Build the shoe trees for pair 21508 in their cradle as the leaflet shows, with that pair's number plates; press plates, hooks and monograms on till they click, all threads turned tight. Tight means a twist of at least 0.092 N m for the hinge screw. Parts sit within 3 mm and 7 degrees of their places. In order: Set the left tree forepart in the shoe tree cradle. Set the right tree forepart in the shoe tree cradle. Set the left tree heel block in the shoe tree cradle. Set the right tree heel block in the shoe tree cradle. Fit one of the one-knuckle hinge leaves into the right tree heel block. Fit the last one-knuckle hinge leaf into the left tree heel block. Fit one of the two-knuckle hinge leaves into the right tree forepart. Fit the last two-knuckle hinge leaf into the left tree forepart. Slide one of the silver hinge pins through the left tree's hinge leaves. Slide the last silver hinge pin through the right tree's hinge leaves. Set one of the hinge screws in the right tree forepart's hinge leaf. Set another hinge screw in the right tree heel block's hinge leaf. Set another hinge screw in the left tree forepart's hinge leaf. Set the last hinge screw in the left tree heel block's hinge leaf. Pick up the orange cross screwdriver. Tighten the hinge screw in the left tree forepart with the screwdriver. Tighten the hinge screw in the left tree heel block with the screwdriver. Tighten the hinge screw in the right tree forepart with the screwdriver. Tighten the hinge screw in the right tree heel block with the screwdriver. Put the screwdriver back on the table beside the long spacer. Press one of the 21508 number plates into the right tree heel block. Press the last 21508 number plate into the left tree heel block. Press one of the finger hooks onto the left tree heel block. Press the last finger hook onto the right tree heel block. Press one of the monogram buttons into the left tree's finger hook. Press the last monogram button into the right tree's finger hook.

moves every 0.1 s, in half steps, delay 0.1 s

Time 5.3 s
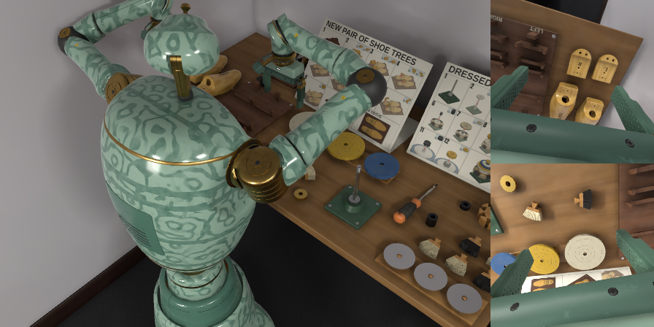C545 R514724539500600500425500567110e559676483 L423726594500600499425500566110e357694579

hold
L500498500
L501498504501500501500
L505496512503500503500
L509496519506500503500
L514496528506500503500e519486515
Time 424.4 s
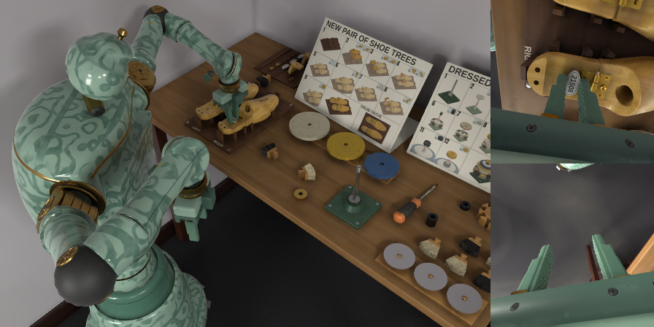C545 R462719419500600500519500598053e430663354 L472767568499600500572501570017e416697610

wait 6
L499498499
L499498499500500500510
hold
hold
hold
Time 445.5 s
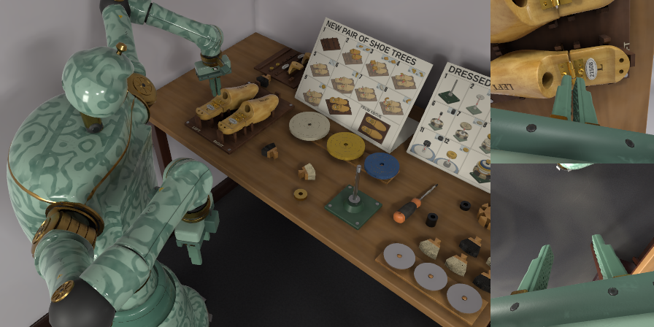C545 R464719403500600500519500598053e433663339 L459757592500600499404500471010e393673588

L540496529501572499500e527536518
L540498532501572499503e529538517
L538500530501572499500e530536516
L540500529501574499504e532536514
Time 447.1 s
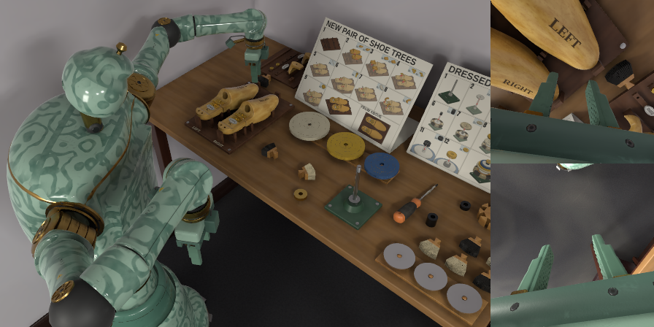C545 R464719403500600500519500598053e433663339 L493760617499600498529502596038e426700594

L533510524503558497500
L523506519503546497500
L512502510501526499500
L504500504501508499503
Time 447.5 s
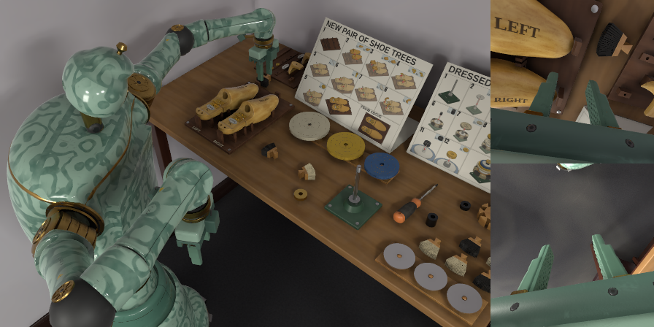C545 R464719403500600500519500598053e433663339 L500762622499600499567501575038e435705592

hold
L499500501500500500500
hold
hold
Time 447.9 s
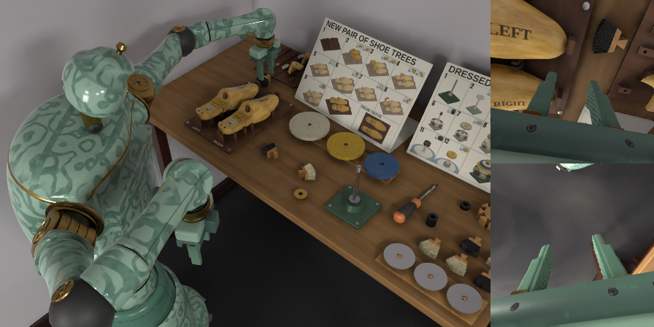C545 R464719403500600500519500598053e433663339 L500763623499600499570501572041e436705592

hold
L499498499 B501502500
B505507500
B511515500
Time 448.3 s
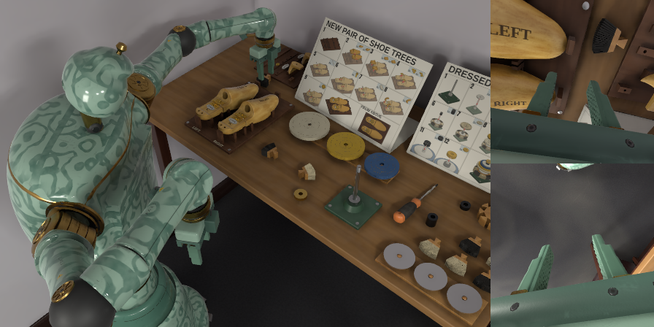C545 R465719404500600500519500598053e433663339 L501762623499600499570501572041e436705592

B517523500
B522530500
B524533500
B525536500
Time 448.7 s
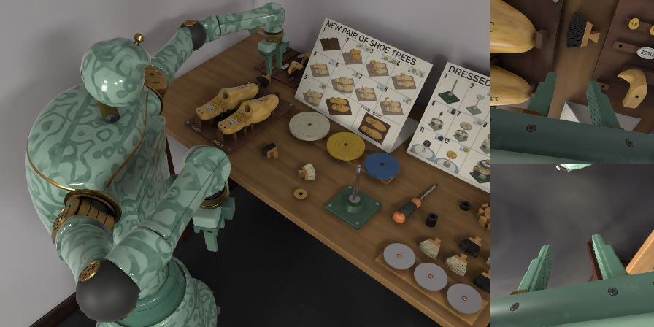C545 R474719413500600500519500598053e440663347 L510763633499600499570501572041e444705600

B526536500
B525534500
B521529500
B517523500
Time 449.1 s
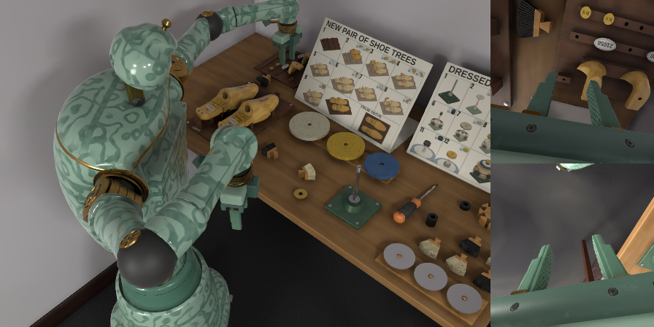C545 R486719427499600500519500598053e453663360 L522763646499600499570501572041e456705613

B512516500
B506508500
hold
hold
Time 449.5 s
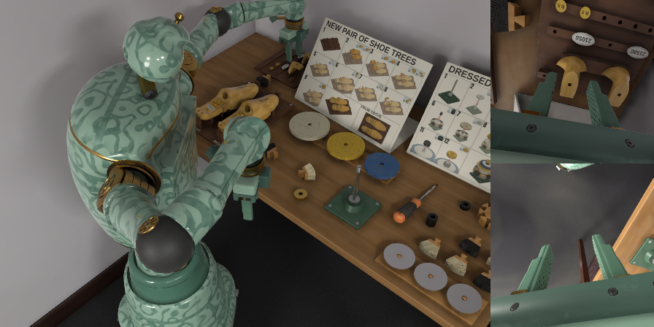C545 R491719432499600500519500598053e459663367 L527763651499600499570501572041e462705620

hold
hold
L506518497507498505500
L509532492511498509500
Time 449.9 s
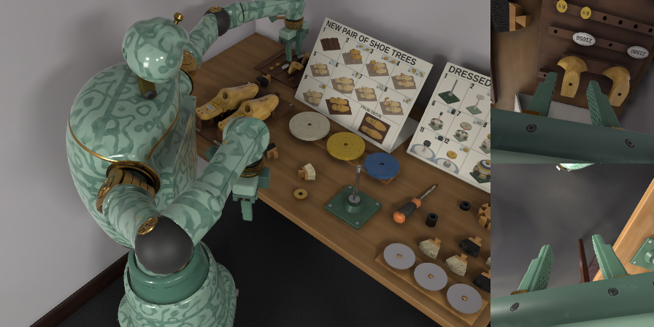C545 R491719432500600500519500598053e459663367 L527763651499600499569501572041e462705620

L507542493510498508500
L503540500
L499526501
hold
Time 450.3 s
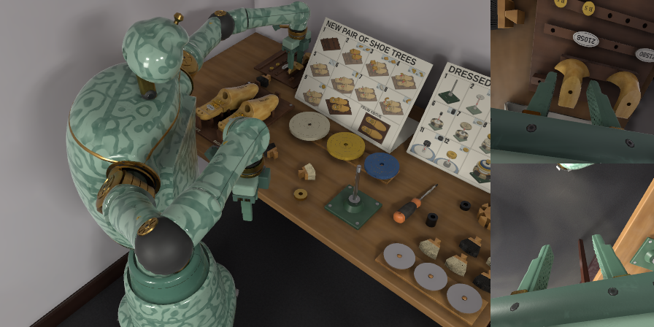C545 R491719432500600500519500598053e459663367 L528771650495600505568500573041e465708619

hold
hold
L499500501500500500472
hold
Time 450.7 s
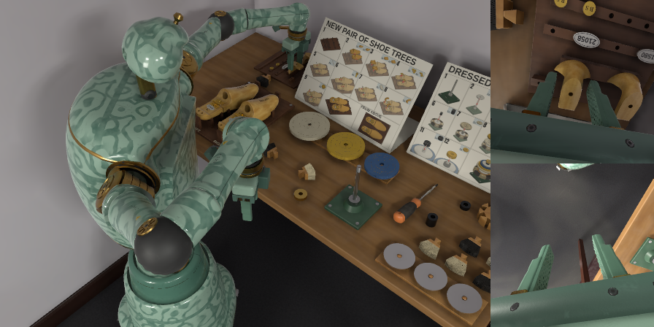C545 R491719432500600500519500598053e459663367 L528772650495600505569500573041e465708618

hold
hold
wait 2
L501482499
L501466499
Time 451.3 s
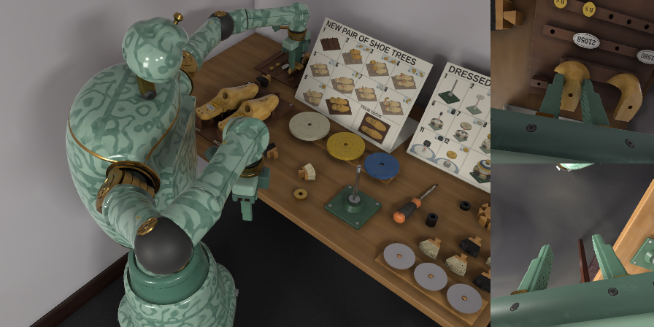C545 R490719432500600500519500598053e459663367 L528772650495600505569500573024e465708618

L500454497
L499452499
L500468500
L499488501
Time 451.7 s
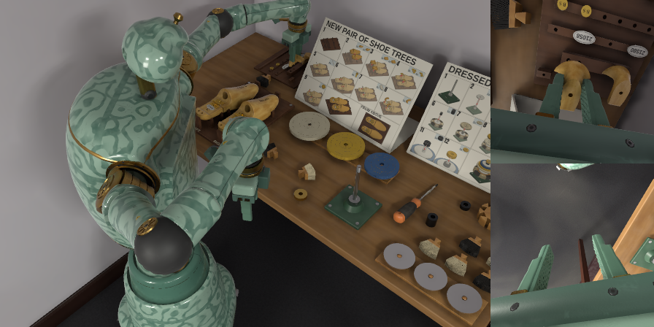C545 R490719432500600500519500598053e459663367 L528762650495600505569500573024e464706619

hold
hold
hold
B497495500
B491486500
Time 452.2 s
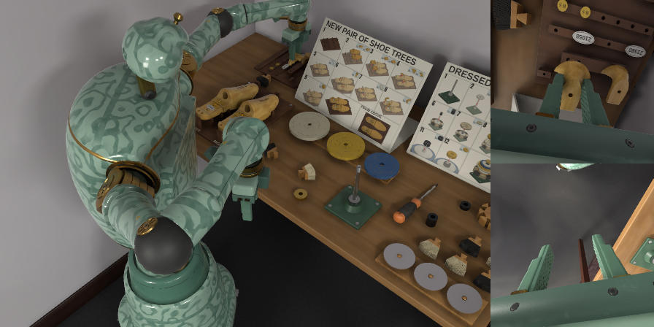C545 R490719432500600500519500598053e459663367 L528762650495600505569500573024e465706619

B484477500
B479469500
B475463500
B473461500
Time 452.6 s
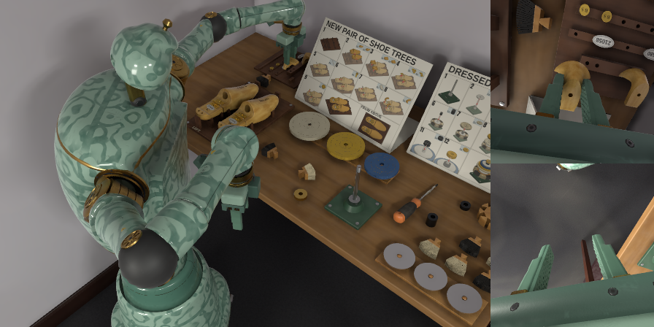C545 R484719424499600500519500598053e452663359 L521762642495600505569500573024e458706611

B474462500
B476464500
B480470501
B485478500
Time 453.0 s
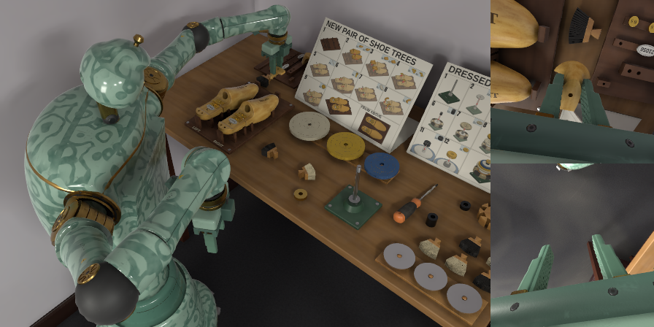C545 R471719409500600500519500598053e439663344 L508762627495600505568500573024e445706596

B491488500
hold
hold
hold
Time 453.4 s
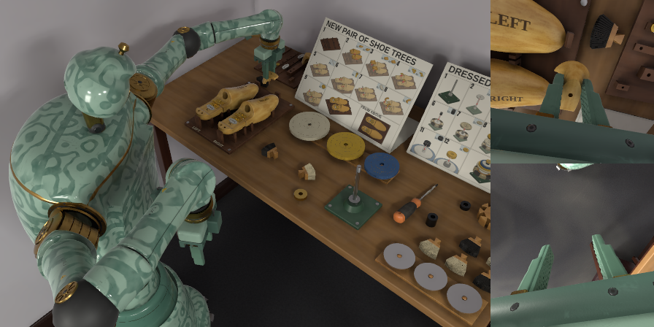C545 R466719403500600500519500598053e434663339 L503762622495600505568500573024e440706591

hold
hold
hold
L500498500
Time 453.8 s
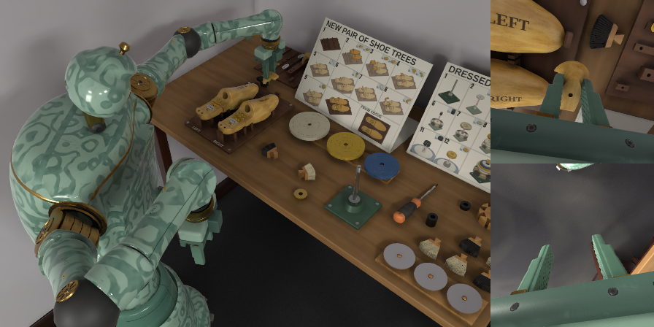C545 R466719404500600500519500598053e434663339 L503762622495600505568500573024e440706591

L496482498500498500500
L489468494500492500500
L473462482499480499500
L456466470499466499500
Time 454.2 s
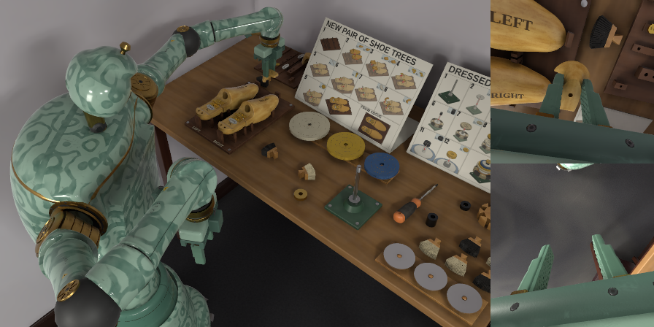C545 R466719404500600500519500598053e434663339 L503759621495600505567500575024e439705592

L437462457497452500500
L422458447497442500500
L414462441496436498500
L411470438496432498500
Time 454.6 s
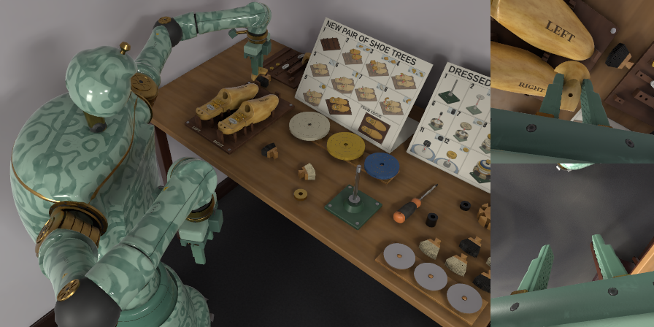C545 R466719404499600500519500598053e435663339 L491751613495600504540499592024e423697595

L410482436496430498500
L410492436496430498500e406452483
L410504436496430498500e409458477
L411512438499432499500e414458470
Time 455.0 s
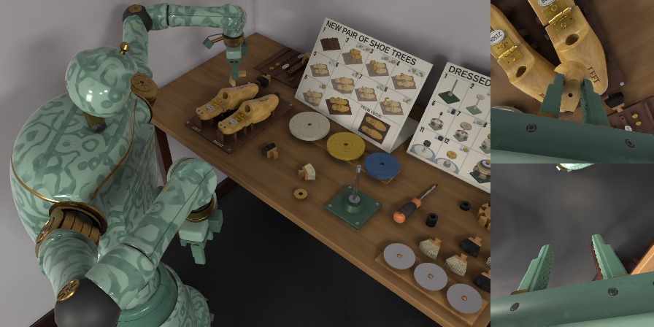C545 R466719404499600500519500598053e435663339 L472747600497600501491499600024e402686594

L412522439499432499500e420458465
L419528444499436499500e429466464
L434526454499448499500e445476469
L451520467499462499500e459482475
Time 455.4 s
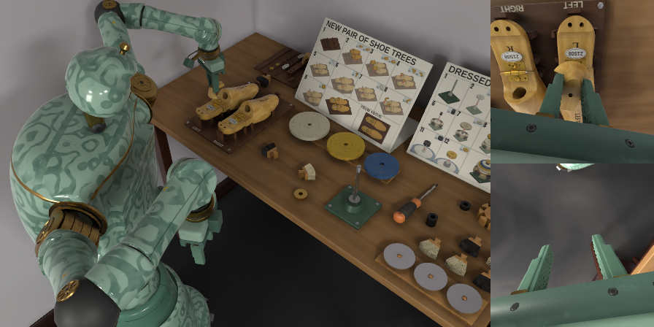C545 R466719404499600500519500598053e435663339 L454751587499600500445500584024e385678587

L473510482500480500500e479490486
L489502494
L499500499499498501500
hold
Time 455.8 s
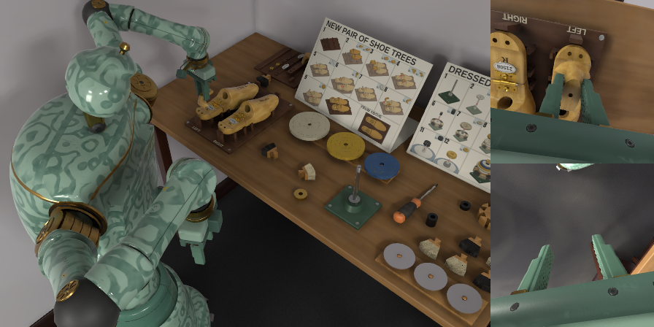C545 R466719404500600500519500598053e435663339 L448754583500600500431500573024e380675584

L499500501500500500500
hold
L497502497
L495506494
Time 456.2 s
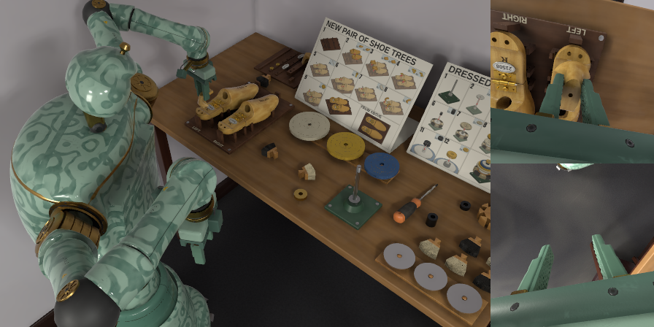C545 R466719404500600500519500598053e435663339 L448754583499600500431500572024e380675584

L493506495
L493506495
L492506494
L493508493
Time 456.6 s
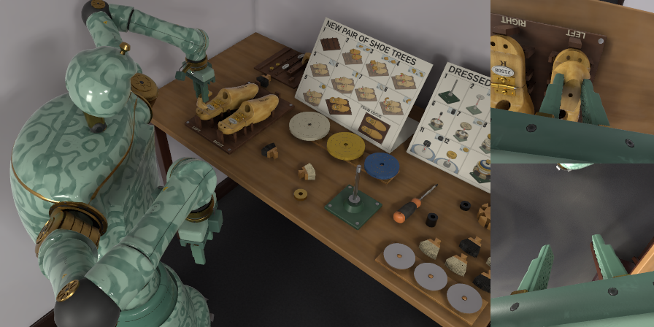C545 R466719404500600500519500598053e434663339 L447755582500600500431500572024e379675583

L495506494
L497504497
L497504500
L499506501
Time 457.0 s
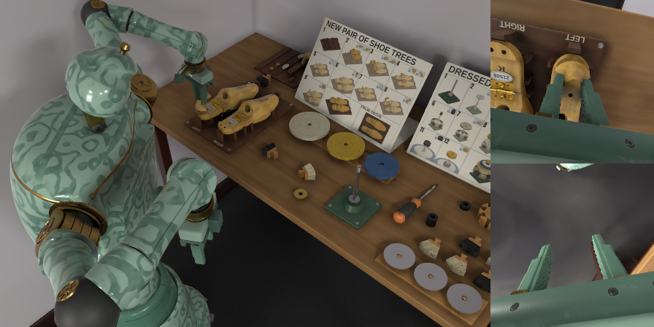C545 R466719404500600500519500598053e434663339 L446757581500600500431500572024e379676583

L500508500
L500510500
L500512500
L499512501
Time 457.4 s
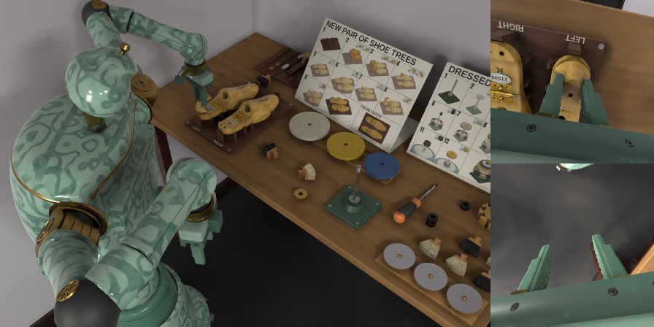C545 R466719404500600500519500598053e434663339 L445759581499600499431500572024e379676583

L499512501
hold
hold
hold
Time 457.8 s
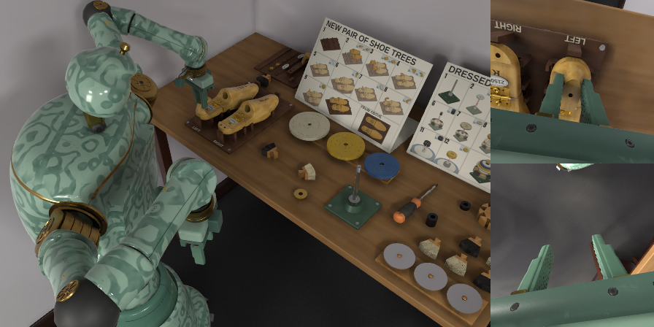C545 R466719404500600500519500598053e434663339 L445761581500600500431500572024e380677584

L500504500
L500508500500498500500
L500514500e497514506
L499518501e500514506
L499520501
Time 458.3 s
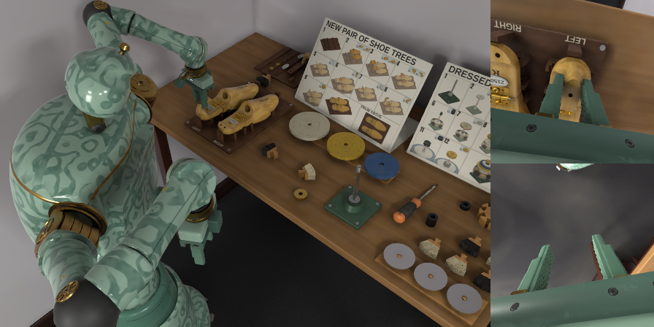C545 R466719403500600500519500598053e434663339 L445761581500600500431500572024e380678584

L499520501
hold
hold
hold
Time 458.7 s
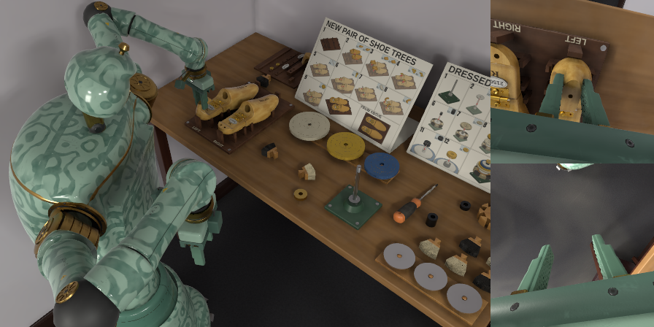C545 R466719403500600500519500598053e435663339 L446762580500600501431500572024e380678585

hold
L499512501
L499506501500500500500
L499502501
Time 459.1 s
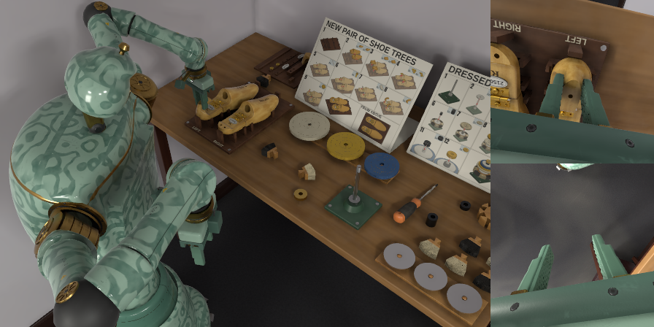C545 R466719403500600500519500598053e435663339 L446762581500600500431500572024e380678585

L499498501500500500513
hold
hold
hold
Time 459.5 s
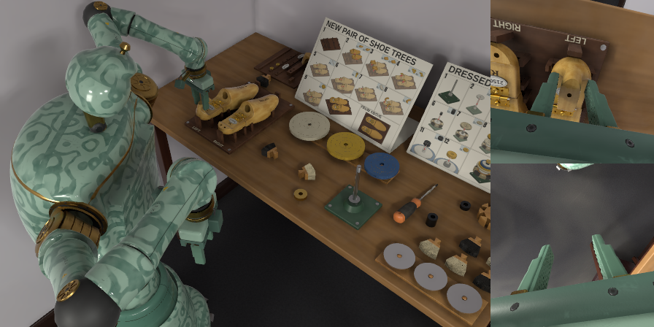C545 R466719404500600500519500598053e435663339 L446761581500600501431500572037e379678584

L500496500
L501476501500502500500
L504458504500506500500
L518464514500516500500
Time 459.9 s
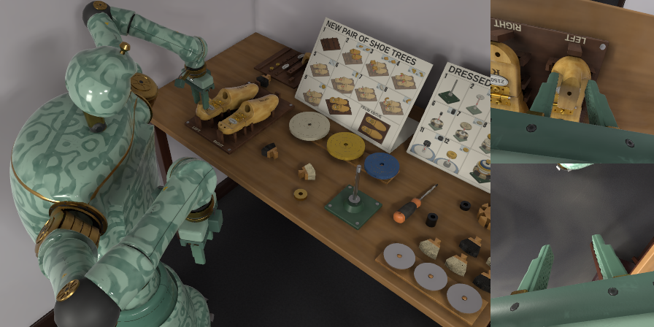C545 R466719404500600500519500598053e434663339 L446760581500600501431500572037e379677584

L534480526500528500500e523516517
L557494542500544500500e545534532
L575500559500558500500e563542540
L585504566500566500500e576546539
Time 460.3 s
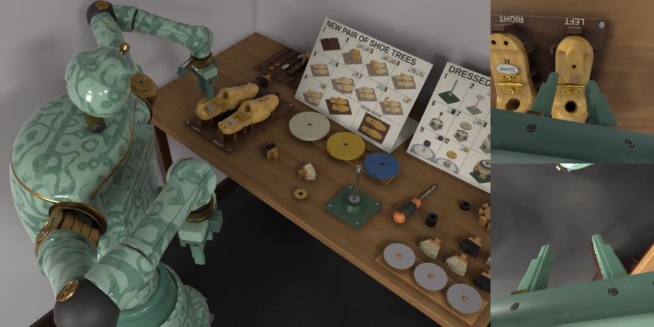C545 R466719404500600500519500598053e434663339 L453754586500600500447500585037e384679587

L589504568500572500503e580548535
L590504569501574499500e585548528
L589504568501572499500e584546521
L589510568503570500500
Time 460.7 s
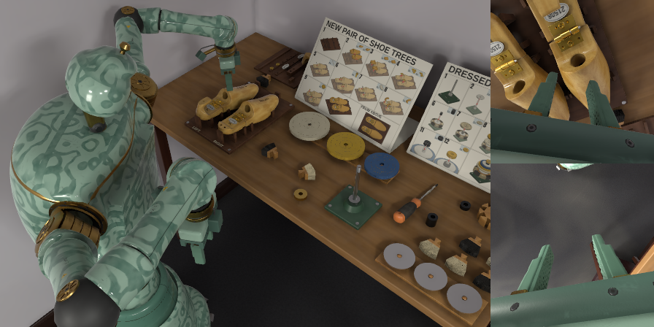C545 R466719404500600500519500598053e434663339 L471755600500600499495501600040e400688594

L589516568504570499500
L586522568503570497500
L582524566503566497500
L568522554504554499500
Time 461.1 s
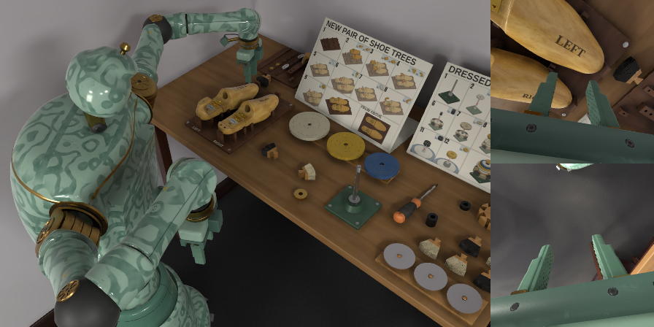C545 R466719404500600500519500598053e434663339 L489758615500600499545501590040e421698595

L549516539504540499500
L526508522504522499500
hold
L500500503501500499500
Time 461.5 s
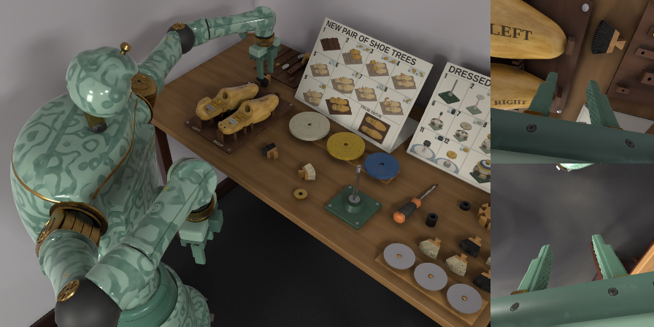C545 R466719404500600500519500598053e434663339 L501762623499600499570501572040e436704593

hold
hold
hold
B502503500
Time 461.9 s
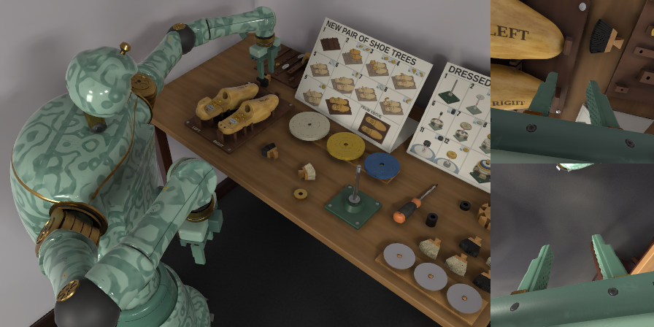C545 R466719404500600500519500598053e434663339 L501762624500600500570500572040e436704593

B506508500
B511515500
B516521500
B520526500
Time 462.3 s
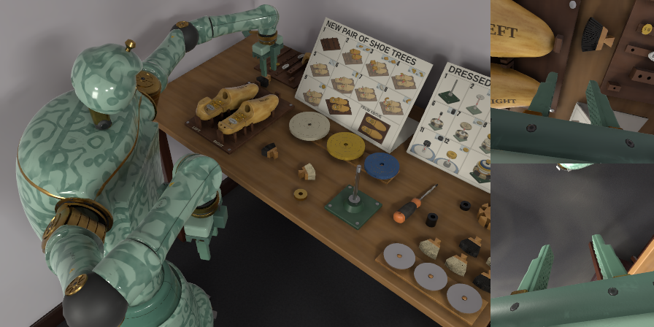C545 R470719407500600500519500598053e437663342 L504762627500600500570500572040e438704596

B523530500
B525533500
B527535500
B528537500
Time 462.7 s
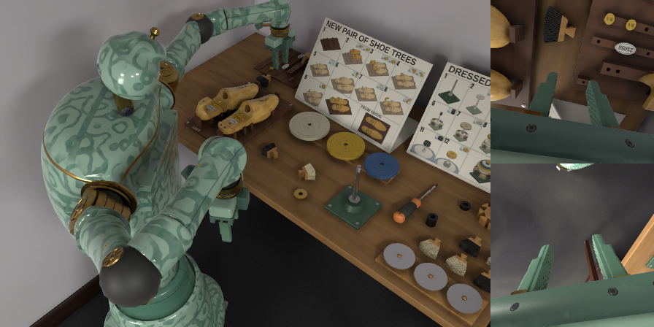C545 R481719419500600500519500598053e448663353 L516762639500600500570500572040e449704607

B529538500
B529537501
B527535501
B524532500
